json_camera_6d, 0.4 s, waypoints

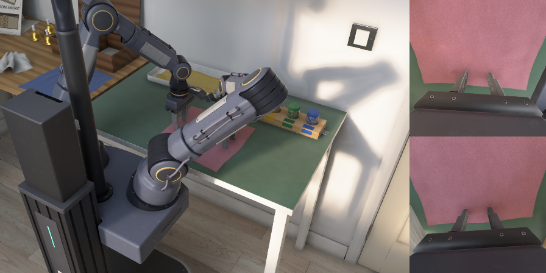R 83 15 1427, -1 78 62, 52 -52 67, 45. L -90 -53 1508, -2 79 61, -52 51 -68, 45. Base. Camera 912, 2 -79 -61
{"right": {"position": [0.083, 0.015, 1.427], "rotation": [-0.852, -0.335, 0.404, 0.524, -0.524, 0.671], "gripper": 0.045}, "left": {"position": [-0.090, -0.053, 1.508], "rotation": [0.851, 0.337, -0.403, -0.524, 0.510, -0.682], "gripper": 0.045}, "base": [0.000, 0.000, 0.000]}

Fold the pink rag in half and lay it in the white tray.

{"right": {"position": [0.084, 0.026, 1.434], "rotation": [-0.851, -0.337, 0.403, 0.525, -0.523, 0.671], "gripper": 0.005}, "left": {"position": [-0.092, -0.043, 1.516], "rotation": [0.851, 0.338, -0.402, -0.524, 0.509, -0.682], "gripper": 0.005}, "base": [0.000, 0.000, 0.000]}
